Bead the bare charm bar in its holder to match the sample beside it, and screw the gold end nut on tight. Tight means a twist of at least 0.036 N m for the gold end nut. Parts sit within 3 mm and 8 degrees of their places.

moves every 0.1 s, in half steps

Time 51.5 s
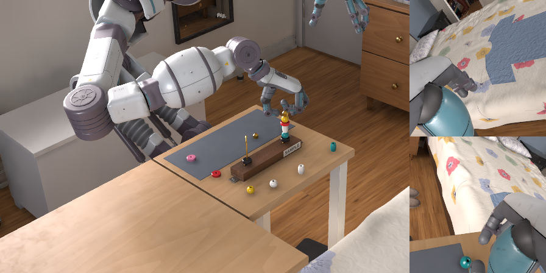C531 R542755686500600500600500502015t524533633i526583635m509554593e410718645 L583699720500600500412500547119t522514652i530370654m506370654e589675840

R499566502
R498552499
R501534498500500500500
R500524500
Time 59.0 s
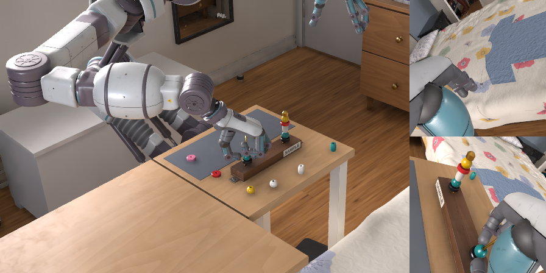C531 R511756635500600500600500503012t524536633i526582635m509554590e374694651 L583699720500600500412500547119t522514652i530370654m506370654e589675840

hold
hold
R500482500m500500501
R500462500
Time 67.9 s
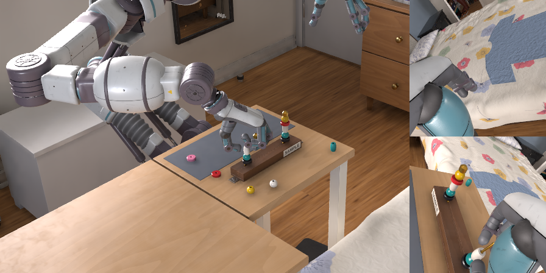C531 R512748635500600500600500503016t524533634i525584636m509554592e375694651 L583699720500600500412500547119t522514652i530370654m506370654e589675840

R500424500
R497414501500498500500
R497420501
R496440500502494501500
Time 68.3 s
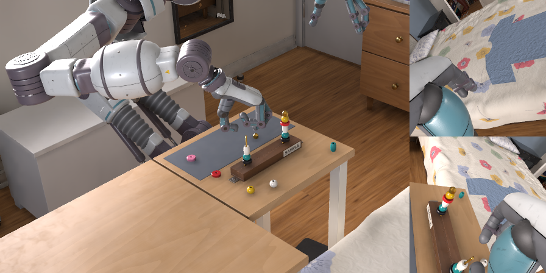C531 R512732635500600499600500504019t524530633i525586636m509554592e375694651 L583699720500600500412500547119t522514652i530370654m506370654e589675840

R496464500502492501500
R495486497500492500500
R494498499500492500500
R490502498500490500500
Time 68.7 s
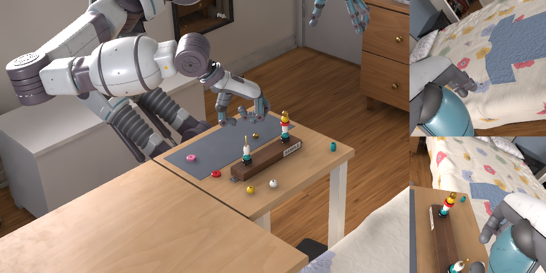C531 R511728635500600500600500510019t524530633i525586636m509554592e376694650 L583699720500600500412500547119t522514652i530370654m506370654e589675840

R487508498501486498500
R483514499501480498500
R476518500501472498500
R470520497501466498500
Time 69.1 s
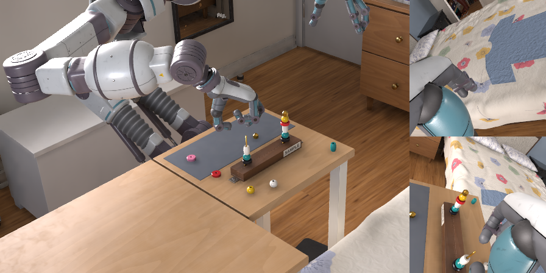C531 R507731635502600500597498526019t524530633i525586636m509554592e374692651 L583699720500600500412500547119t522514652i530370654m506370654e589675840

R469522496501462498500
R468524498501460498500
R468524498503460499500
R468524498502462501500
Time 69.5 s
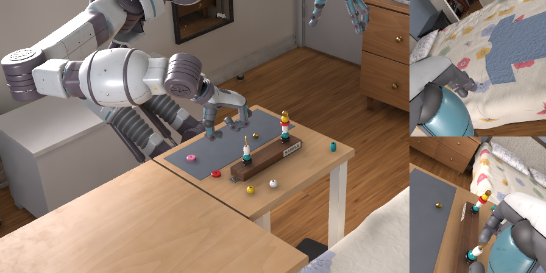C531 R500736634503600502586497551019t524530633i525586636m509554592e372691652 L583699720500600500412500547119t522514652i530370654m506370654e589675840

R469526496502462501500
R472522498500466500500
R477518498502472501500
R480520499502476501500
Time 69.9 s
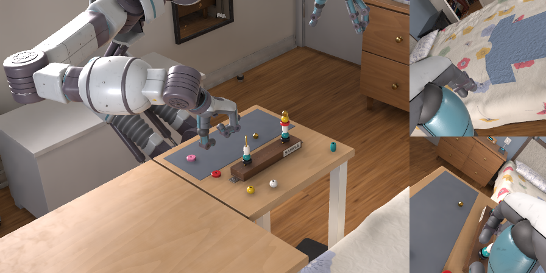C531 R495740634503600503573496569019t524530633i525586636m509554592e373693651 L583699720500600500412500547119t522514652i530370654m506370654e589675840

R483528499502478501500
R483542499500480500500
R487556498500484500500
R492568498500490500500
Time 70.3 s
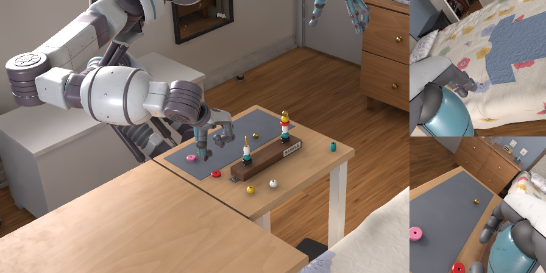C531 R492749633503600503563495578019t524530633i525586636m509554592e374694651 L583699720500600500412500547119t522514652i530370654m506370654e589675840

R496572498
R498568499
R500560500
R500546500
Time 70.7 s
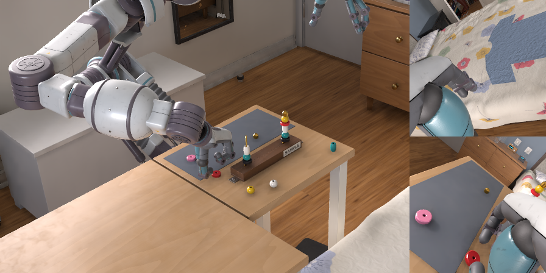C531 R492762633503600504562495578019t524530633i525586636m509554592e375697651 L583699720500600500412500547119t522514652i530370654m506370654e589675840

R500532500
R500518500
R500514500
R500510500
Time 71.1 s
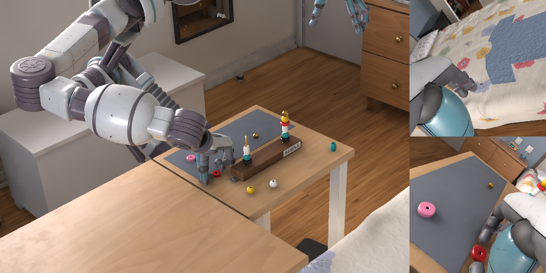C531 R492767633503600504562495578019t524530633i525586636m509554592e376698651 L583699720500600500412500547119t522514652i530370654m506370654e589675840

hold
hold
Rt500503500i500496499
Rt500505500i501495500
hold
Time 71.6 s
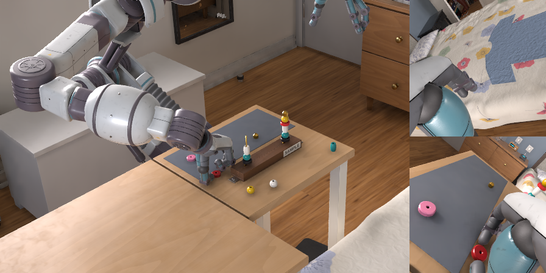C531 R491767633503600503562496578014t524533633i526582635m509554592e376698651 L583699720500600500412500547119t522514652i530370654m506370654e589675840

Ri500495500
Ri500495500
Rt500502500i500495500
Rt500498500i500499500
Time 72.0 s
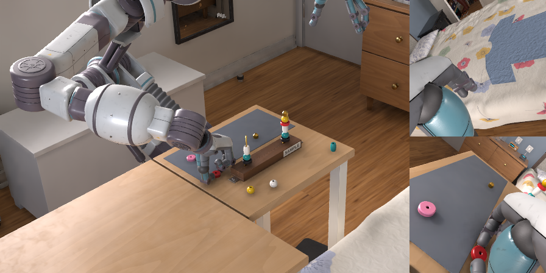C531 R492767633503600503562495578011t524534633i526577635m509554592e376698651 L583699720500600500412500547119t522514652i530370654m506370654e589675840

Rt500499500m500500499
Rm500500497
Rt500502500i500499500
Rm500500497
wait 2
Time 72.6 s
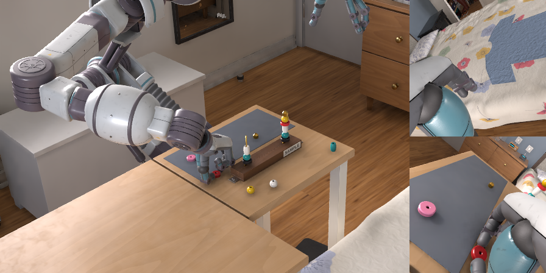C531 R492767633503600503562495578010t524535633i526578635m509554588e376698651 L583699720500600500412500547119t522514652i530370654m506370654e589675840

R500498500
R500496500
R500490500i500497499m500500499
R500484500
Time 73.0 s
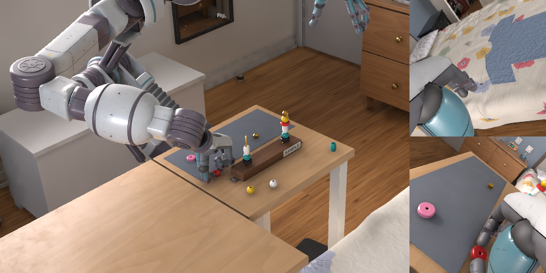C531 R492765633503600504562495578010t524535633i526577635m509554588e376698651 L583699720500600500412500547119t522514652i530370654m506370654e589675840

R500472500500504500500
R500458500500510500500
R500436500500516500500
R499420502500522500500
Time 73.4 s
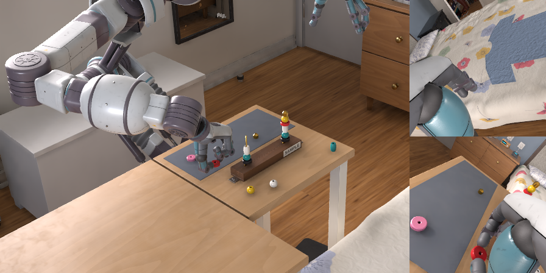C531 R492756633503600503568496573010t524535633i526577635m509554587e373694651 L583699720500600500412500547119t522514652i530370654m506370654e589675840

R500410500500524500500
R499410502500524500500e475472510
R503410499500526500500e478480509
R506418501501528498500
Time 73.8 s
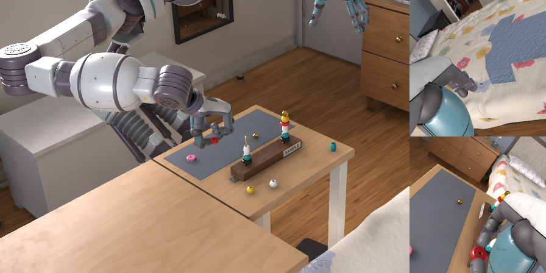C531 R492737633503600502580496559010t524535633i526577635m509554587e368688654 L583699720500600500412500547119t522514652i530370654m506370654e590675840

R512436499501526498500
R514462502502522501500
R519480502500518500500
R521488501501516498500
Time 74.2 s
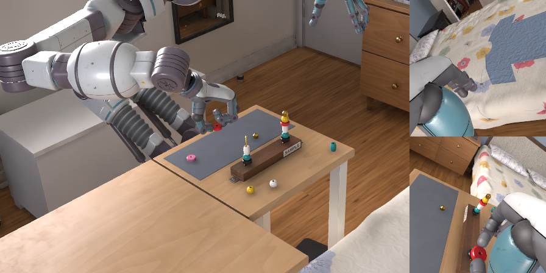C531 R495730634504600502588496547010t524535633i526577635m509554587e367686655 L583699720500600500412500547119t522514652i530370654m506370654e589675840

R524496500501518498500
R530498501500524500500
R541500502500530500500
R547500503498534499500
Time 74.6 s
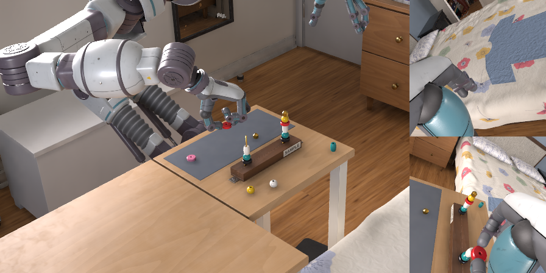C531 R502729634504600502595496530010t524535633i526577635m509554587e369688654 L583699720500600500412500547119t522514652i530370654m506370654e589675840

R547500503498536499500
R545500504498534499500
R537500502501526498500
R526504501501518498500
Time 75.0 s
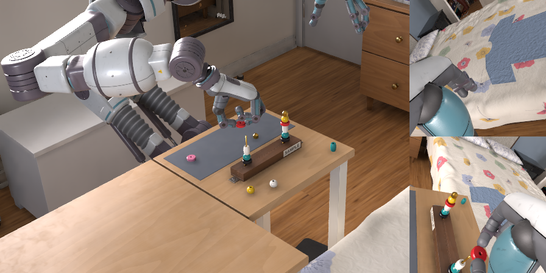C531 R510729634504600501599496509010t524535633i526577635m509554587e373691652 L583699720500600500412500547119t522514652i530370654m506370654e589675840

R517514501498514499500
R513524502498510499500
R508528502498506499500
R503528499
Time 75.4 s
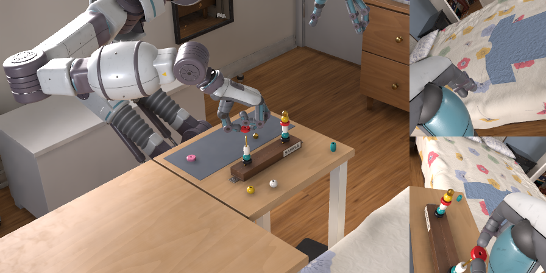C531 R513734635504600500600496503010t524535633i526577635m509554587e374692651 L583699720500600500412500547119t522514652i530370654m506370654e589675840

R500516500
R500506500500500500500
hold
hold
R500504500
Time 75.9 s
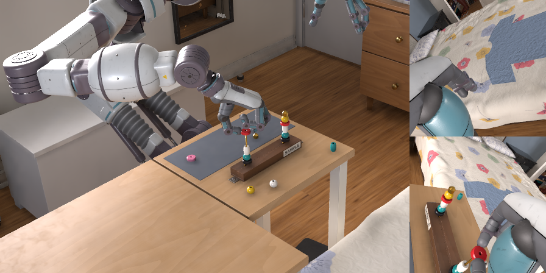C531 R513735635505600500600495503010t524535633i526577635m509554587e373692651 L583699720500600500412500547119t522514652i530370654m506370654e589675840

R499510502
R499512502
R500512500
R500512500
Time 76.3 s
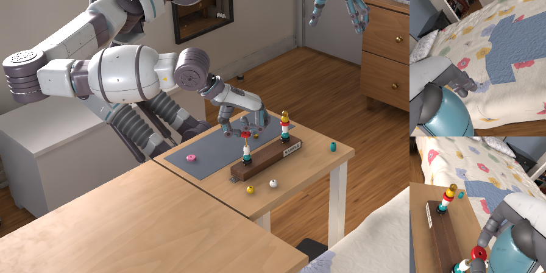C531 R513738635505600500600495503010t524535633i526577635m509554587e373692652 L583699720500600500412500547119t522514652i530370654m506370654e589675840

R500516500
R500526500
R500534500
R500532500
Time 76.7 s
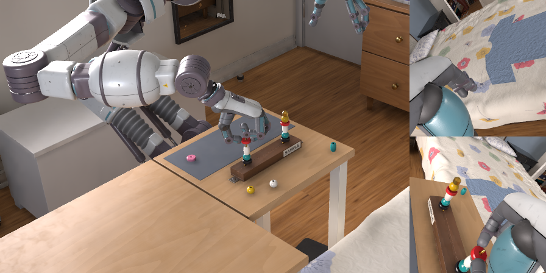C531 R513743635505600500600495503010t524535633i526577635m509554587e373692652 L583699720500600500412500547119t522514652i530370654m506370654e589675840

R500522500i500499500
R500512500
Rt500499500i500501500
R500502500
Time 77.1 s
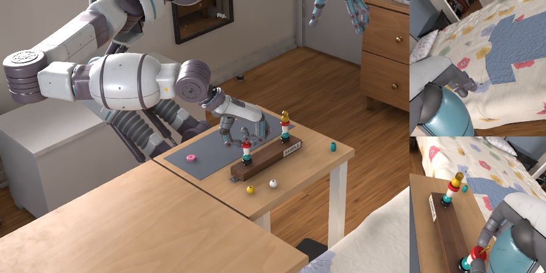C531 R513745635505600500600495503011t524535633i526578636m509554587e373693652 L583699720500600500412500547119t522514652i530370654m506370654e589675840

Rt500498500
Ri500501500
Rt500496500i500503500
Ri499504500
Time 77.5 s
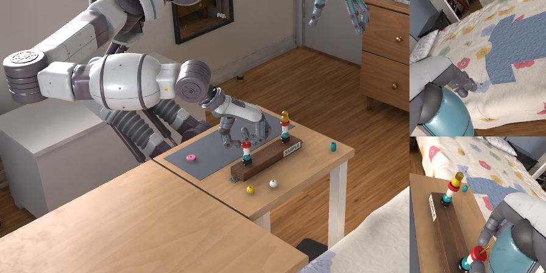C531 R513745635505600500600495503015t524532633i526580636m509554587e373693652 L583699720500600500412500547119t522514652i530370654m506370654e589675840

Rt500498500i499505499m500500503
Rt500501500m500500504
Ri500502500m500500504
hold
Rm500500502
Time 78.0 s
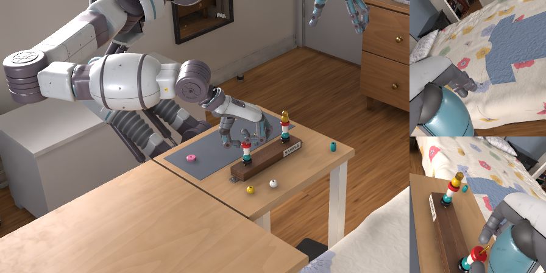C531 R513745635505600500600495503017t524532633i526584635m509554593e373693652 L583699720500600500412500547119t522514652i530370654m506370654e589675840

hold
hold
R500482500
R500462500
R500440500
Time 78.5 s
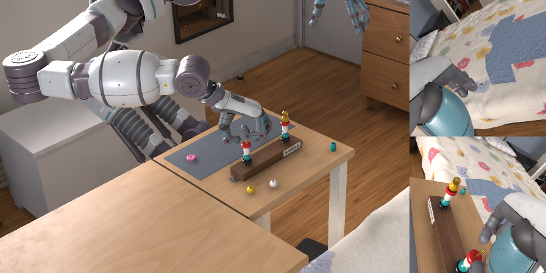C531 R513741635505600500600495503017t524532633i526584635m509554593e373692652 L583699720500600500412500547119t522514652i530370654m506370654e589675840

R500432500
R501442494500502500500
R502462487
R501494474501506503500
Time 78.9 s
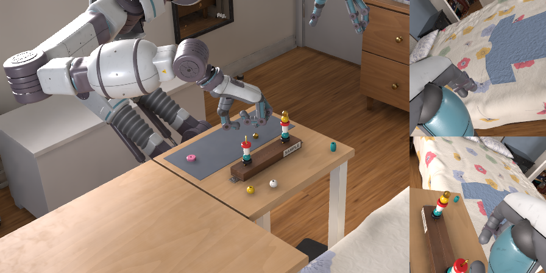C531 R513730633505600500600495502017t524532633i526584635m509554593e374693651 L583699720500600500412500547119t522514652i530370654m506370654e589675840

R502518463501508503500
R503544448500512504500
R501562438498512504500
R502574430500514504500
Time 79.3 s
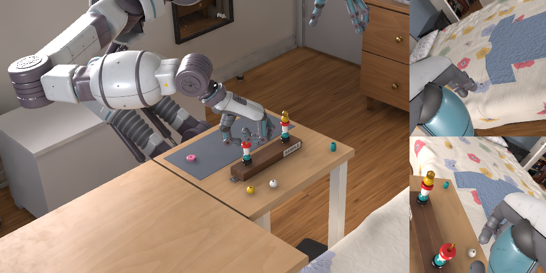C531 R513740622502600500600498494017t524532633i526584635m509554593e377696650 L583699720500600500412500547119t522514652i530370654m506370654e589675840

R500578429500516504500e517514493
R501576443499514502500e512516497
R500570458497510501500e508510497
R500570478e507516499
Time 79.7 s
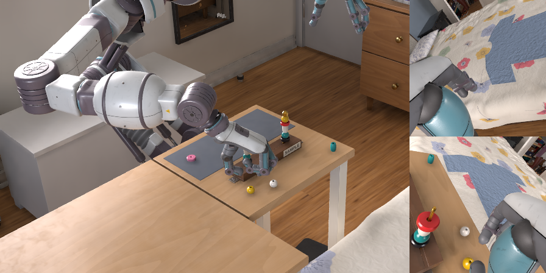C531 R513755612500600501599500486017t524532633i526584635m509554593e380699649 L583699720500600500412500547119t522514652i530370654m506370654e589675840

R501564489e505508498
R499556497e503506499
R500538500e500504500
R502524501e500504500
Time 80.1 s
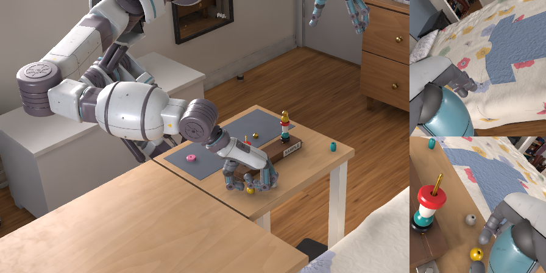C531 R513765611500600500599500486017t524532633i526584635m509554593e380701649 L583699720500600500412500547119t522514652i530370654m506370654e589675840

R499518502e499508502
R500510500e500502500
hold
hold
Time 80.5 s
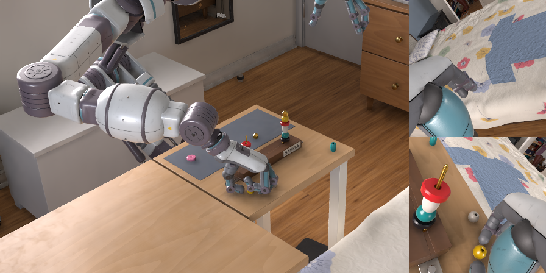C531 R513766611500600500599500486017t524532633i526584635m509554593e380701649 L583699720500600500412500547119t522514652i530370654m506370654e590675840

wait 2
Rt500503500i500497500
Rt500505500i500495500
hold
Ri500495500
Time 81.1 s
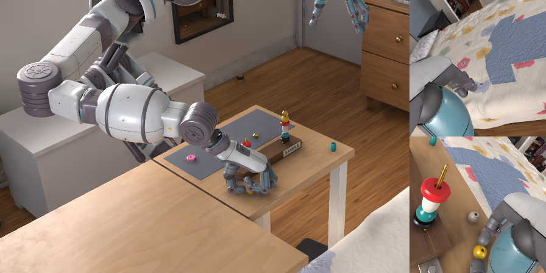C531 R513767611500600500599500486011t524536633i526580635m509554593e380701649 L583699720500600500412500547119t522514652i530370654m506370654e589675840

Ri500495500
Rt500501500i500495500
Rt500502500i500495500
Rt500499500i500499500
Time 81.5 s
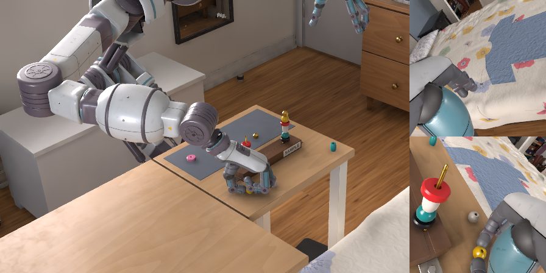C531 R513766611500600500599500486007t524537634i527575636m509554593e380701649 L583699720500600500412500547119t522514652i530370654m506370654e589675840

Rt500501499i500499499m500500497
Rm500499496
R500492500t501504499i501497499m500499496
R500476500m500500496
R501454503m500500496
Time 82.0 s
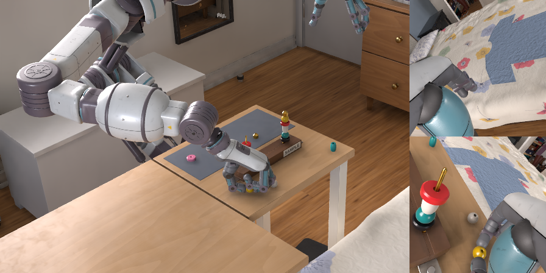C531 R513765611500600500599500486006t524538633i527574635m509554588e380701649 L583699720500600500412500547119t522514652i530370654m506370654e589675840

R500434509i500497499m500500496
R499424521500496500500m500500497
R498422541500490500500m500501498
R498424556500486500500
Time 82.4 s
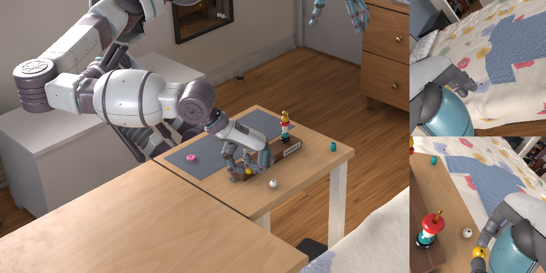C531 R513751615500600500599500489006t524538633i527574635m509554584e379698649 L583699720500600500412500547119t522514652i530370654m506370654e589675840

R498424565502486501500
R497430567502486501500
R499440564502486501500
R497456552502488501500
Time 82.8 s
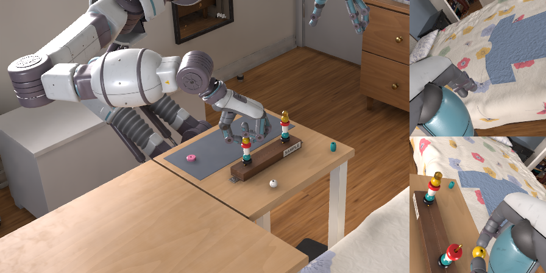C531 R512737628500600499600500498006t524538633i527574635m509555584e376695650 L583699720500600500412500547119t522514652i530370654m506370654e589675840

R499476539502492501500
R500494524
R500510513500498500500
R500514504500498500500
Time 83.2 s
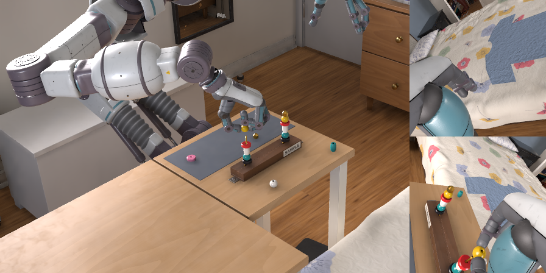C531 R512734634500600500600500502006t524538633i527574635m509555584e376694650 L583699720500600500412500547119t522514652i530370654m506370654e589675840

hold
hold
hold
R502506501
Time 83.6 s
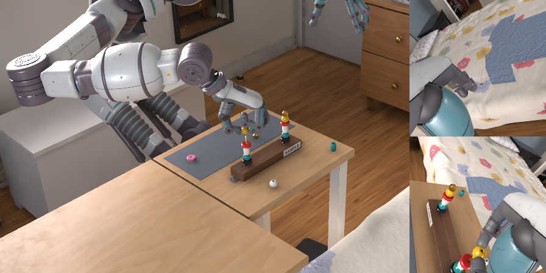C531 R512735634500600500600500503006t524538633i527574635m509555584e376694650 L583699720500600500412500547119t522514652i530370654m506370654e589675840

R503510499
R503512499
R501512498
R500518500
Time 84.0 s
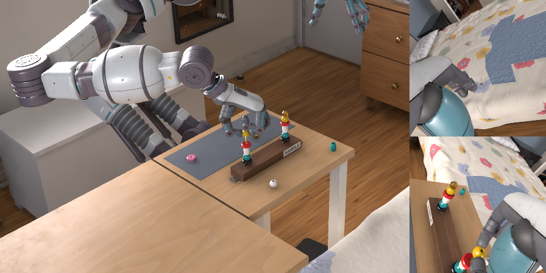C531 R513738634500600500600500503006t524538633i527574635m509555584e376695650 L583699720500600500412500547119t522514652i530370654m506370654e589675840

R500524500
R500526500
R500522500t500502499i500498499
R500514500t500501500i500499500
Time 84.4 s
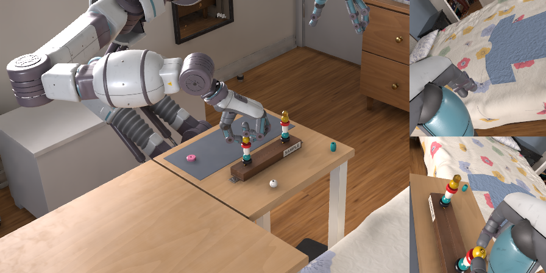C531 R513743634500600500600500503006t524537633i527574635m509555584e376695651 L583699720500600500412500547119t522514652i530370654m506370654e589675840

R500506500t500499500i500501500
hold
Rt500499500i500501500
Rt500499500i500501500
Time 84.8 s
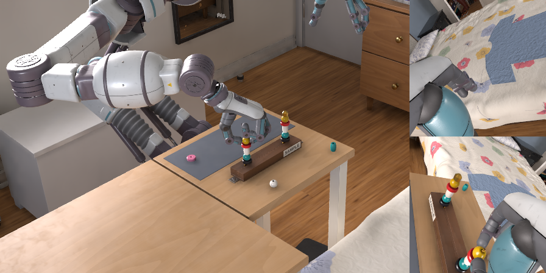C531 R513743634500600500600500503008t524536633i526576636m509555584e375695651 L583699720500600500412500547119t522514652i530370654m506370654e589675840

Rt500496500i499503499
Rt500496500i499504500
Rt500498500i499505500m500500503
R500488500t500501500m500500506
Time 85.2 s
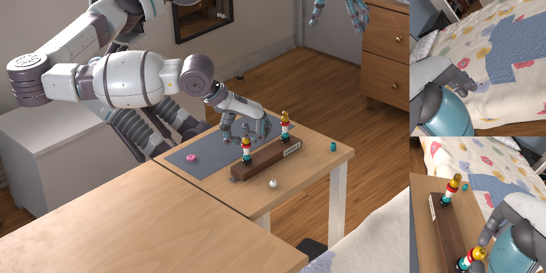C531 R513743634500600500600500503014t524533633i526581635m509554585e375695651 L583699720500600500412500547119t522514652i530370654m506370654e589675840

R500470500i500502500m500500507
R500450500m500500505
R501438503t500501500m500500503
R502446510
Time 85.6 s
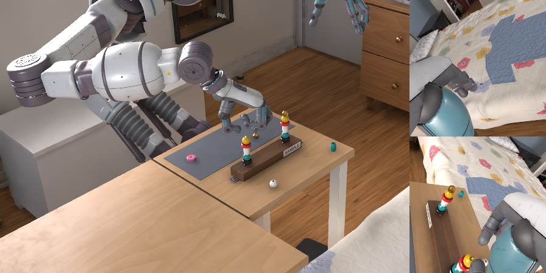C531 R513733635500600500600500503013t524534633i526582635m509554592e376695650 L583699720500600500412500547119t522514652i530370654m506370654e589675840

R505464522m500500501
R507494541
R510518558501500498500
R511540574
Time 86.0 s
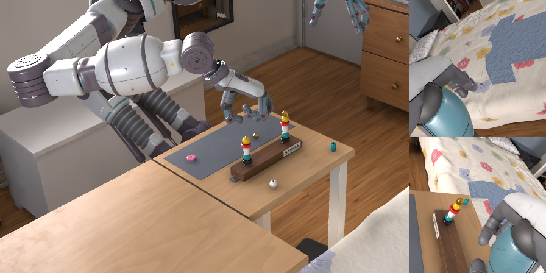C531 R514732644500600500600500503013t524535633i526582635m509554592e377695650 L583699720500600500412500547119t522514652i530370654m506370654e589675840

R514550586
R516554596
R517558599501500498500
R516558596
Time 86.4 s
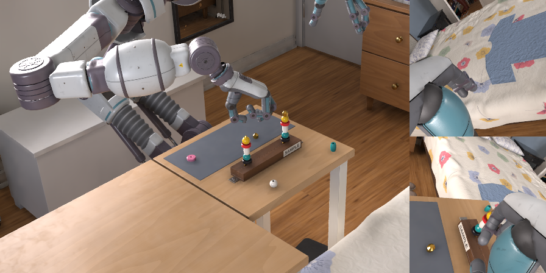C531 R517744663501600500600499502013t524535633i526582635m509554592e377697650 L583699720500600500412500547119t522514652i530370654m506370654e589675840

R516558592
R513558575501498498500
R508564553e511514496
R504564529
